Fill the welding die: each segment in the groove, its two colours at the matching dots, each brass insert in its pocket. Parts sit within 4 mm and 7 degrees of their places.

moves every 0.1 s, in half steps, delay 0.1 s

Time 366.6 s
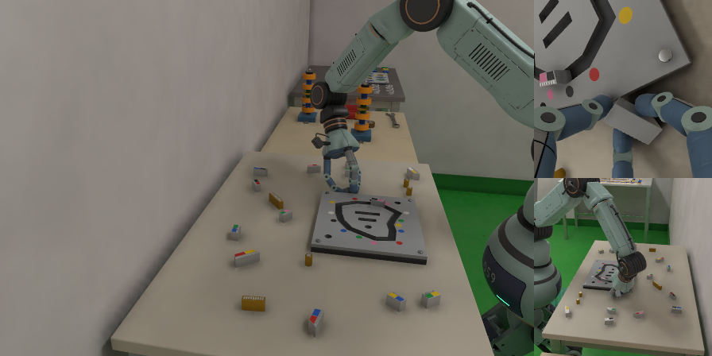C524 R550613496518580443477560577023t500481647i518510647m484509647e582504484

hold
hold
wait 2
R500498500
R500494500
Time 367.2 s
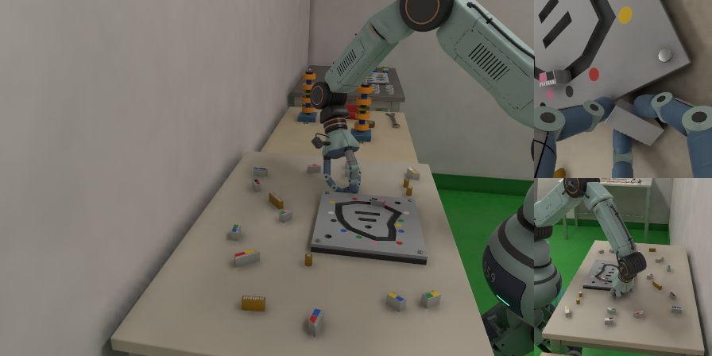C524 R550613496518580443477560577020t500483646i517510646m485509646e582503484

R500488500
R500486500
R500484500
R498486501i490496496m509496496
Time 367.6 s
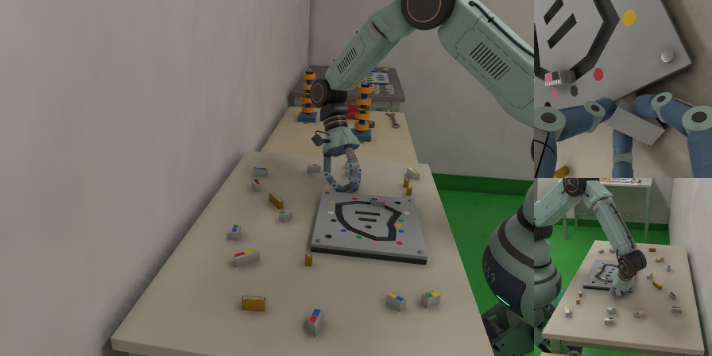C524 R550611496518580443477560577019t500484646i517510646m484509646e583503483

R498490501t500505498i489495495m510496496
Rt500506497i488494494m511495495
Rt500507497i487494494m512495494
hold
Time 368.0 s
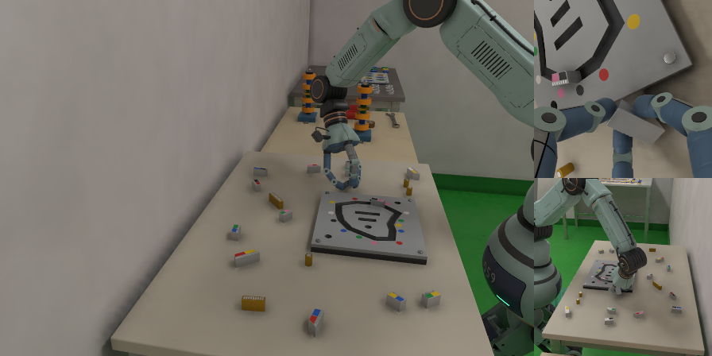C524 R550609496518580443477560577019t500485646i517510646m485509646e583502483

hold
R501500502503500501500
R501500502506500501500
R500500504514500503500
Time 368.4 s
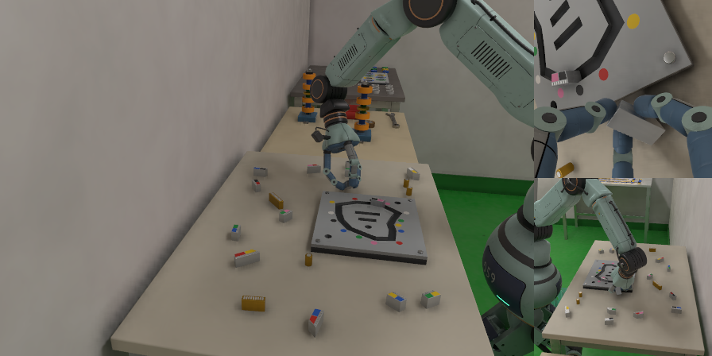C524 R550609497518581444476559577018t500485646i517510646m485509646e584501482

R501502509522502505500
R501502513531502509500
R502504515538502512500
R502504515543504513500t500505498i487495494m513496494
